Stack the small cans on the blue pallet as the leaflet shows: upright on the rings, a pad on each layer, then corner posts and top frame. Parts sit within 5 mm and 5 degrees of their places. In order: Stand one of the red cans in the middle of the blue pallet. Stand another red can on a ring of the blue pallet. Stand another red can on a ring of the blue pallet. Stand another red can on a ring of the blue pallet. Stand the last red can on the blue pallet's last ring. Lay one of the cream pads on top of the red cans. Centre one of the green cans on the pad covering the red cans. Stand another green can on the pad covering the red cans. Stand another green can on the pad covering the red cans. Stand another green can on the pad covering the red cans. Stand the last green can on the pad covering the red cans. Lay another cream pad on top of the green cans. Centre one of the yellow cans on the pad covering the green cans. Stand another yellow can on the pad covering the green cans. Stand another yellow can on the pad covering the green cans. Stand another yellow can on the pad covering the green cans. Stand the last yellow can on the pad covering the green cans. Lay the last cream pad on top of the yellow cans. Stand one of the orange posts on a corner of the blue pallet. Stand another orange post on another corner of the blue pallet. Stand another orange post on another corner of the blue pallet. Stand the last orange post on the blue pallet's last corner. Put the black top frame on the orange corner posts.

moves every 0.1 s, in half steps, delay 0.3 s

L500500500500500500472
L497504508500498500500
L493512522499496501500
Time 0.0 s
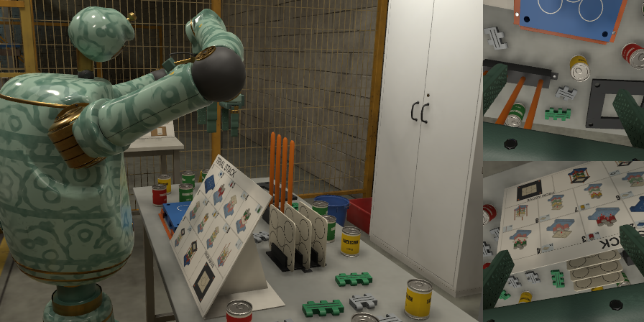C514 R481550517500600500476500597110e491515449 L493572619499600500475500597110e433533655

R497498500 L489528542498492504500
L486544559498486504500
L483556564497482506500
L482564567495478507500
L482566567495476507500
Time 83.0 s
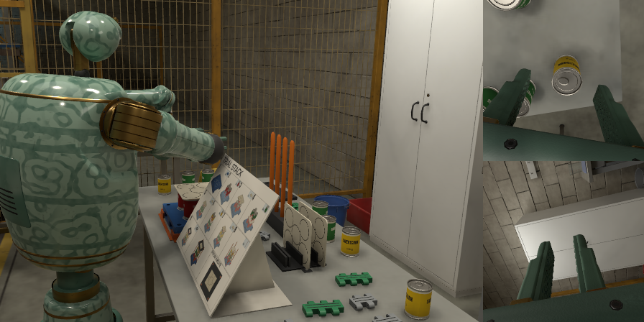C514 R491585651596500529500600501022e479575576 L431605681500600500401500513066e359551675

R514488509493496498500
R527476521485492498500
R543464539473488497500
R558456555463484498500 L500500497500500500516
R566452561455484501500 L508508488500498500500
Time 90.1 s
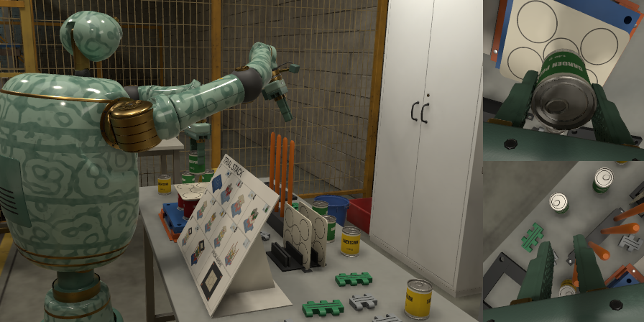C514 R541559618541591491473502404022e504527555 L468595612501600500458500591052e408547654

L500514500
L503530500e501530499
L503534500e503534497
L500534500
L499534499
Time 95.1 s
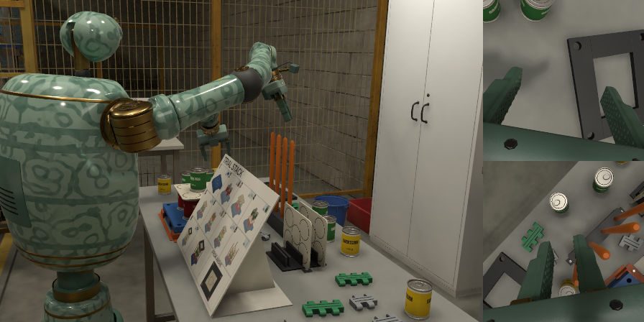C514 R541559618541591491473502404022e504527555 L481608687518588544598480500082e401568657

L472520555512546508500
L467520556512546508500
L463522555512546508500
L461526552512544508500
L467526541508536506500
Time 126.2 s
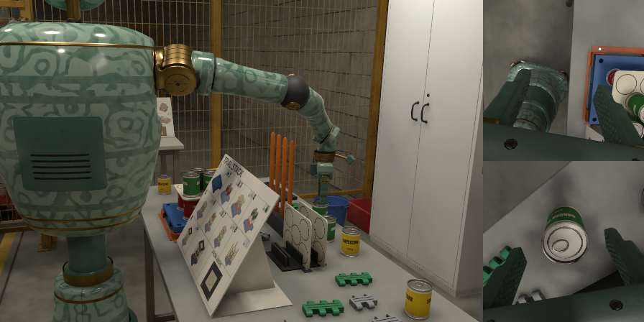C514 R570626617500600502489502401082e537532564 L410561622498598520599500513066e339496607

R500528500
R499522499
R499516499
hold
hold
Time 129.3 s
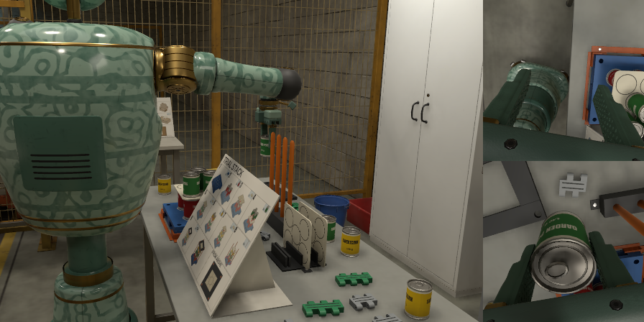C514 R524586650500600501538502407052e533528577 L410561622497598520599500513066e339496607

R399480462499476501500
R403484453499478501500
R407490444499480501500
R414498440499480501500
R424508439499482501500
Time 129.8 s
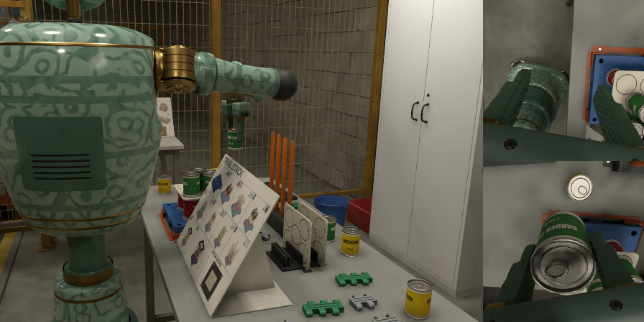C514 R495580644499600501559502419052e531528580 L410561622498598520599500513066e339496607

R443520449499486501500
R469528469499492501500
R488524484
hold
hold
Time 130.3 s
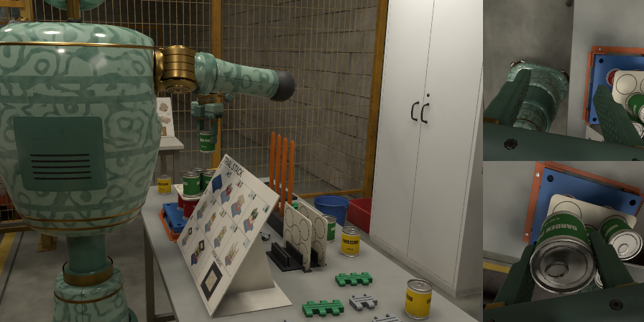C514 R473581629499600501572502431052e529530582 L410561622498598520599500513066e339496607

hold
R499512499
R499530499
R499548499
R500558497
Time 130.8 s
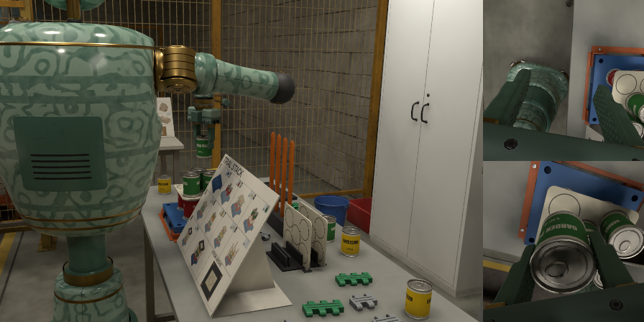C514 R472584628499600501573502432052e529531582 L410561622498598520599500513066e339496607

R500554497500500500500
R499542499
R500536500
R500532500
R499530499
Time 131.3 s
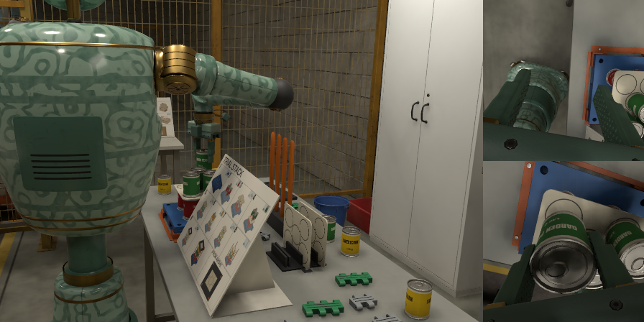C514 R472597627499600500573501432052e528536581 L410561622498598520599500513066e339496607

R499526499
R500520497
R501514499
hold
hold
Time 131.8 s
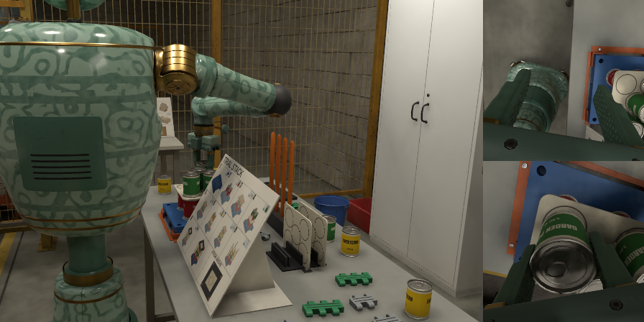C514 R472607628499600500573501432052e527540581 L410561622498598520599500513066e339496607

hold
R500498500
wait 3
R500500500500500500514
hold
hold
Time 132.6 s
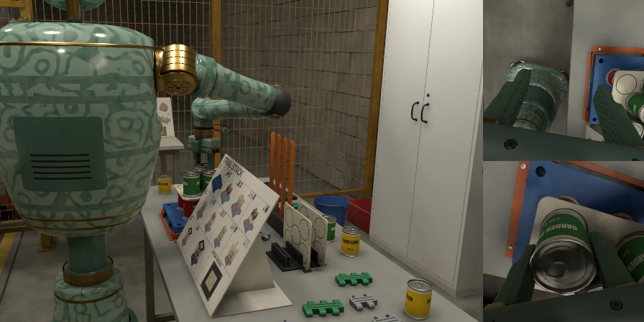C514 R472608628499600501573501432052e527541581 L410561622498598520599500513066e339496607

hold
R499498499
R500484497 L490496498
R500464497 L475492496
R499436499 L455488495
R501412499 L441486494
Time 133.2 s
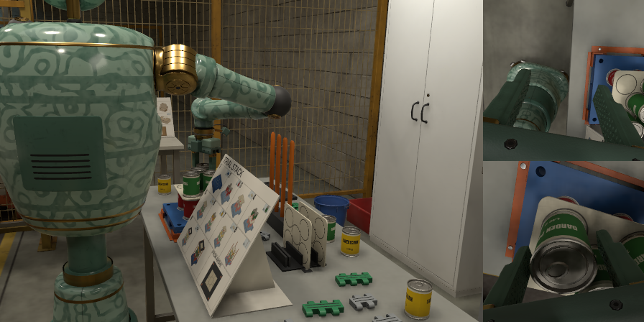C514 R472608628499600500573501432066e527541581 L409561622498598520599500513066e339496607

R518404490500504500500 L435486494
R538406482499510499500 L439484493
R557416473497520497500 L455486495
R571426465497530497516 L470492497
R578436462497536497500 L486496496
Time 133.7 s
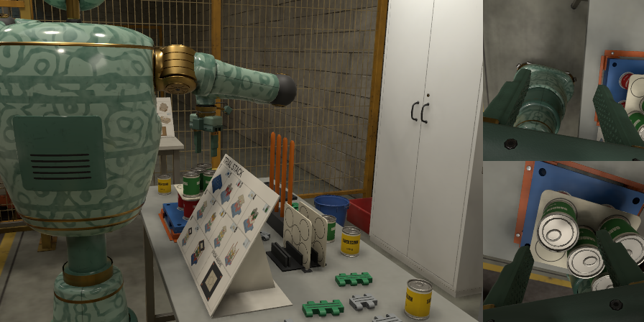C514 R475587626499600501571502430066e530533579 L395558621498598520599499512066e326494605

R583442460497540494500
R589450458497544494500
R590458454497544494500 L499500499
R593464454497546494500
R594470452497548494500
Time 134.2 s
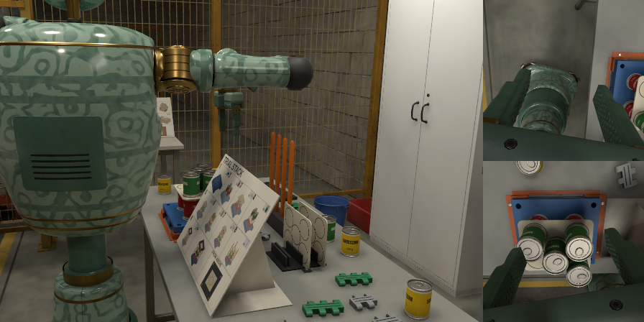C514 R495569616502600500546499411082e538519562 L390556620498598520599500513066e319493603

R594478452497548494500
R597486453497550494500e492476432
R597496453496550493500e492486440
R596506451496550493500e490484447
R594518452497550494500e490486456
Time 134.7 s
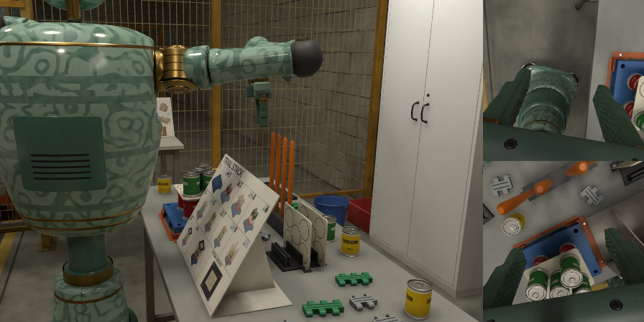C514 R521561604506600496502496400082e540509539 L390556620498598520599500513066e319493603

R593530454499550493500e492496467
R586544455498550491500e494500476
R580558460498550491500e498504489
R568570465499548493500e501512499
R558580472499546493500
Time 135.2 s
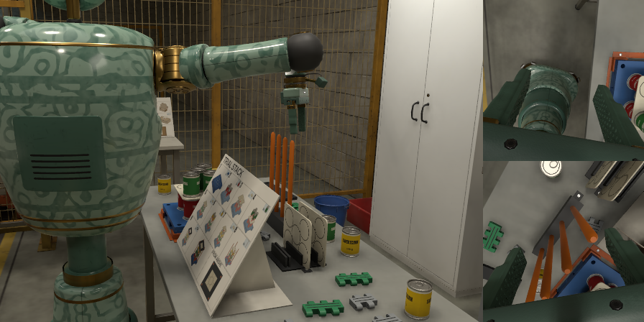C514 R548566591507599491455495411082e537506525 L390556620498598520599500513066e319493603

R548590476499544493500
R538598479499544493500
R528602486497542494500
R520602490499540496500
R513600494500536494500e508528544
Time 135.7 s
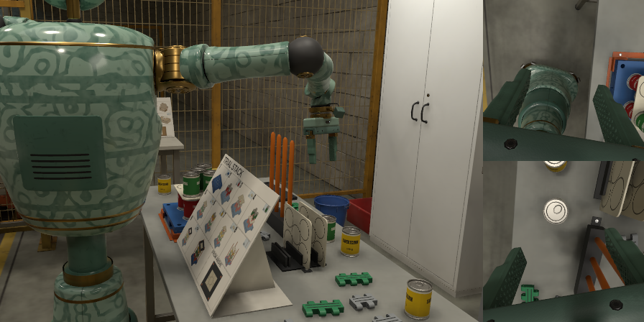C514 R565588583507599485420497440082e538509526 L390556620498598520599500513066e319493603

R506594497500532494500e506530548
R501574499500522494500e505526544
R499550499500512497500
R499524501
hold
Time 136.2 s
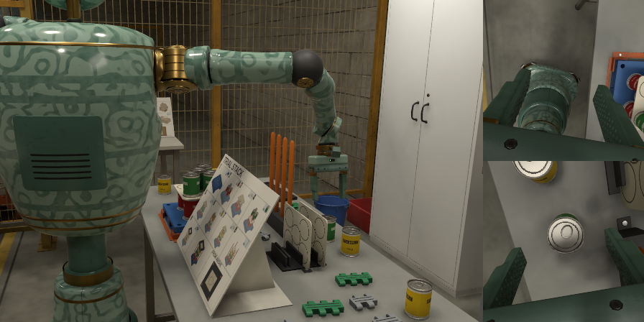C514 R569615581505598482404499472082e540516539 L390556620498598520599500513066e319493603

hold
hold
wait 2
L499498501
hold
hold
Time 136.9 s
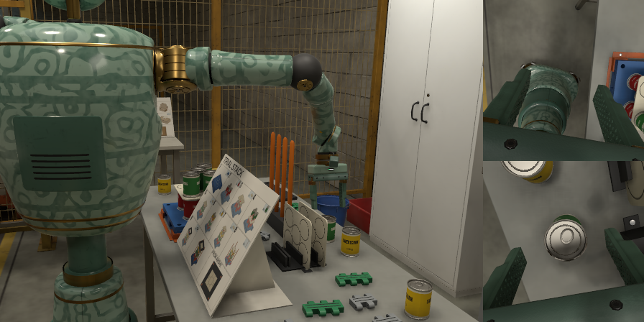C514 R569620581505598482403500475082e541518543 L390556620498598520599500513066e319493603

R499514499500502500500
R499528499
R500538500500502497500
R500542500
R499538501
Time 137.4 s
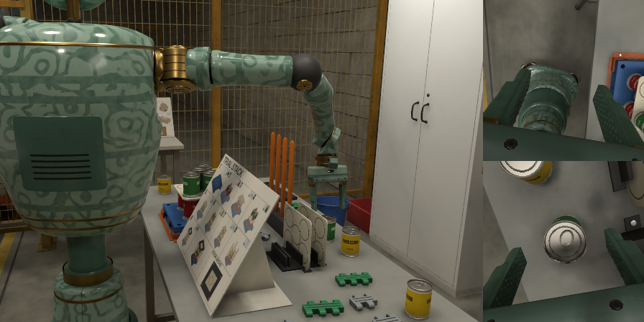C514 R569622581505598482403500476082e541519544 L390556620498598520599500513066e319493603

R500532500
R500530497
R500526500
R500520500
R499512501
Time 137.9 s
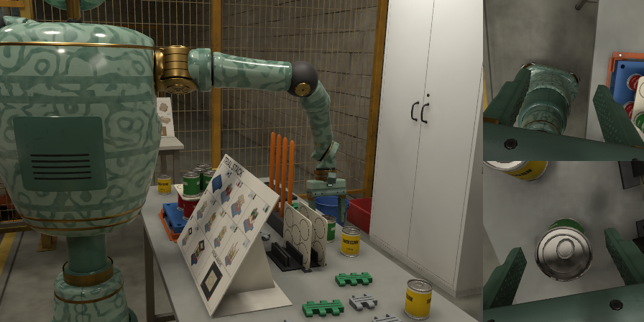C514 R569633581506598481403501476082e540523552 L390556620498598520599500513066e319493603

R499506499
hold
hold
R500498500
R500498500500500500460
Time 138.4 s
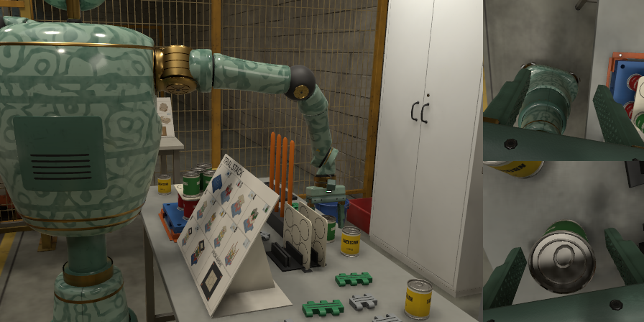C514 R569637581506598482403501476082e539526556 L390556620498598520599500513066e319493603

R500498500500500500460
R500500500500500500473
hold
R499496499
R499480499
R501458499
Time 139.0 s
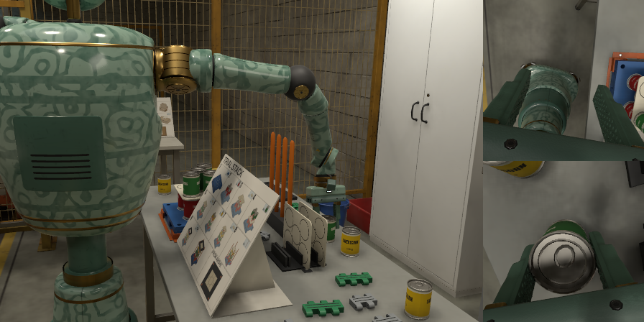C514 R569637581506598482403501476052e539526556 L390556620498598520599500513066e319493603

R500432500
R497410500
R499400501
R498400507e499474445
R493402525e499488466
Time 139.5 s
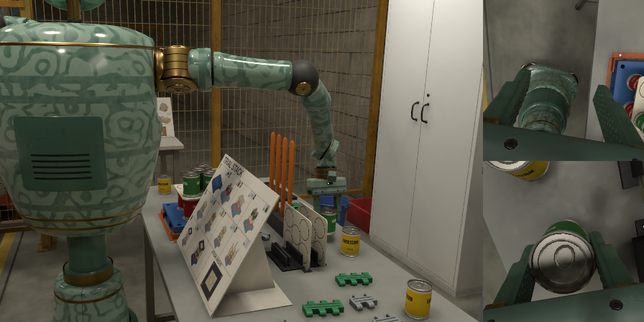C514 R569629581506598482403501476052e540521549 L390556620498598520599500513066e319493603

R489408542
R484418557
R478428571
R470438581
R466446582
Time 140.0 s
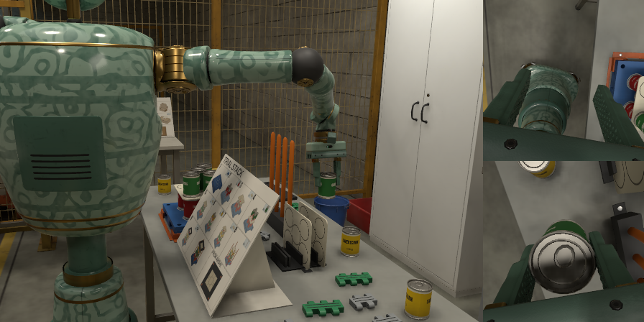C514 R568601586506598482403501476052e540514536 L390556620497598520599500513066e319493603

R459452583
R453458583
R446464581
R442466579
R435470575500494500500
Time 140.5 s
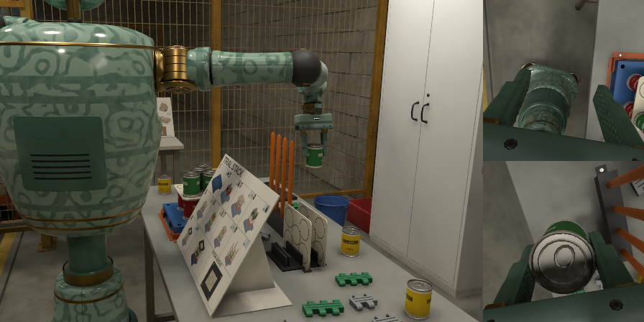C514 R560584607505598481403501476052e540516548 L390556620497598520599500513066e319493603

R428476570500488500500
R422480563500480500500
R416482557501470501500e482502557
R411486548501464501500
R406488539500462500500
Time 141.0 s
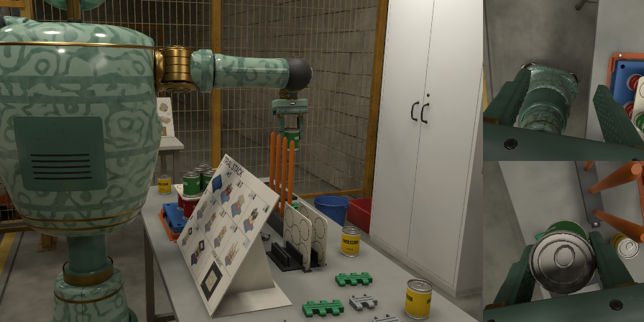C514 R543576628506598481404500472052e537521566 L390556620497598520599500513066e319492603

R401494525500460500500
R400498515499458501500
R399500505499458501500
R398502495501458501500
R399504486501460501500
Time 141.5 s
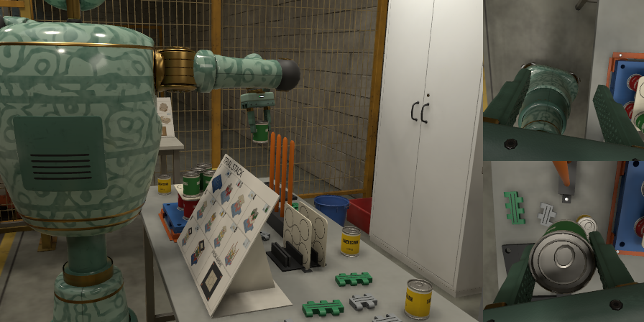C514 R517573640512598484419501442052e532522580 L390556621498598520599500513066e319493603

R401506479499462501500
R404508471499464501500
R404510465499468501500
R409514459499478501500
R410518452499488501500
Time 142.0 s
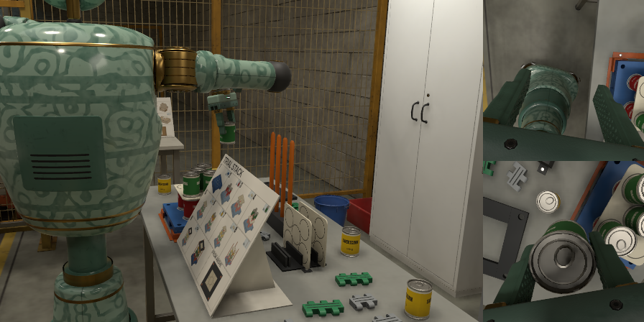C514 R489574638517598490448501415052e526524588 L390556620498598520599500513066e319493603

R418522450500494500500
R430524455
R455524468
R478522482
R492514491
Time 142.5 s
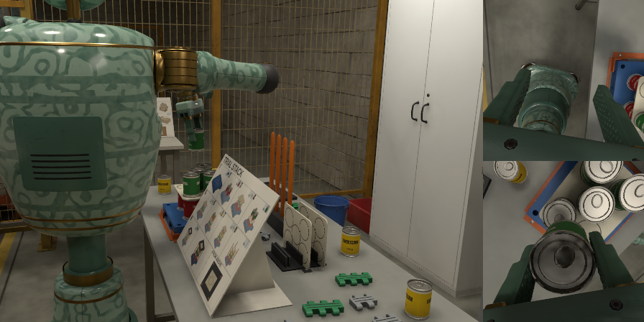C514 R464579626519598494465501406052e518526598 L390556620498598520599500513066e319493603

hold
R500498500
hold
R500500500
R500512500
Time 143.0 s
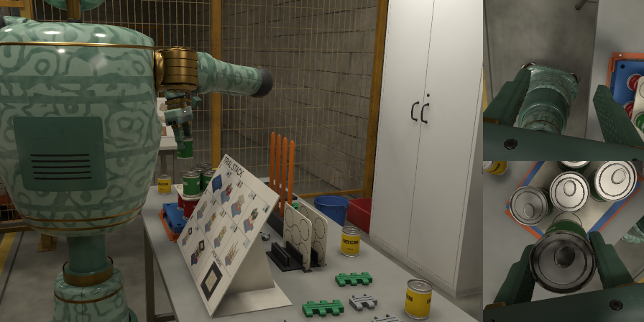C514 R457584622519598493465500406052e515528600 L390556620498598520599500513066e319493603

R499528501
R497546500
R497558500
R499554499
R500544497501500501500
R501536499
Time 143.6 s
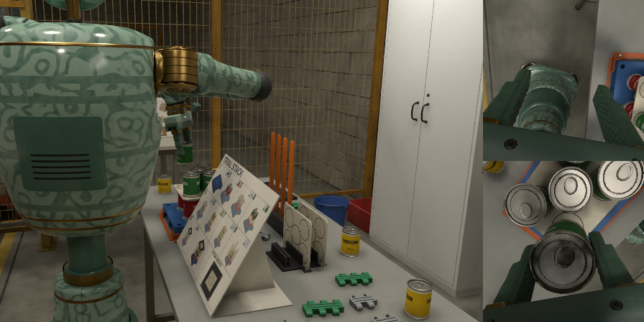C514 R457590622519598493465500406052e514532600 L390556620498598520599500513066e319493603

R500532500
R499530499
R499528499
R500522500
R500512500e497516494
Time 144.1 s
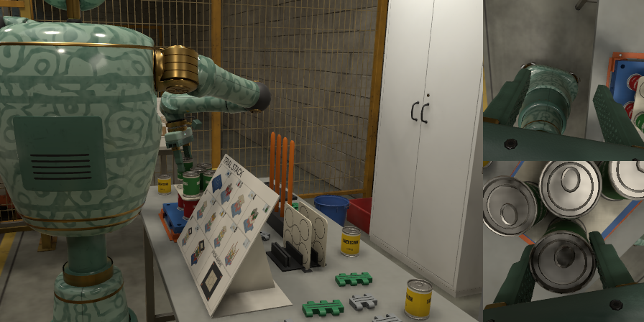C514 R457603622519598493465500406052e513540599 L390556620498598520599500513066e319493603

R499506499e499512496
hold
hold
hold
R500498500
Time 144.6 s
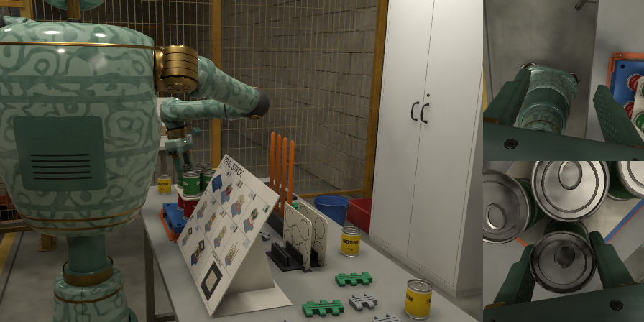C514 R457608622519598494465501406052e513544598 L390556620498598520599500513066e319493603

hold
hold
hold
R499500499500500500514
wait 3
R501498499
R501486499
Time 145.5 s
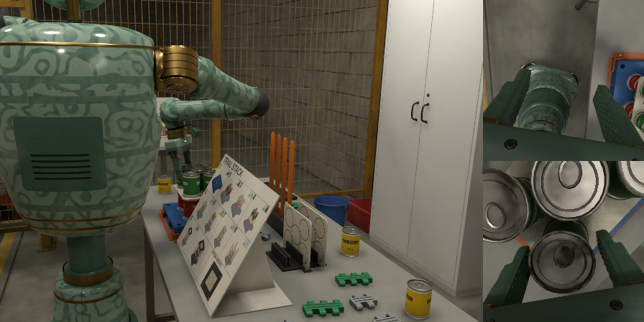C514 R457608623519598493465500406066e513544598 L390556620498598520599500513066e319493603

R500470497
R500446500
R500424503
R499414517
R498410534
R496410544
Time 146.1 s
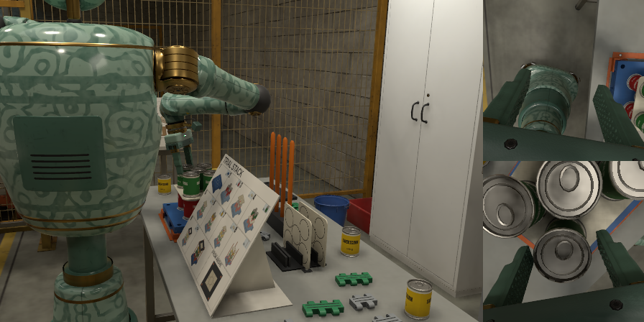C514 R457601622518598494465500406066e514540598 L390556620498598520599500513066e319493603

R495412548
R496418547
R496424544
R498438534
R498460521e485482511
